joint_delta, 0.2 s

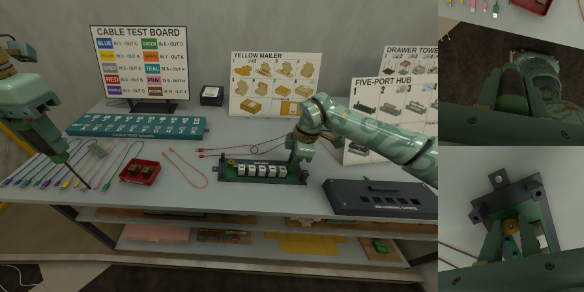R joints 85 38 -78 85 -138 112 109, 561 -227 37, 0 1 -100, -99 17 0, 22. L joints 146 69 -110 120 162 -128 96, 382 322 264, 0 0 -100, -2 -100 0, 29. Torso joints 275. Base. Camera 176 4 466, 74 4 -68, 5 -100 0

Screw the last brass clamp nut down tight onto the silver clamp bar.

R499500501499499502509479 L501500500500501500501490 B500500500
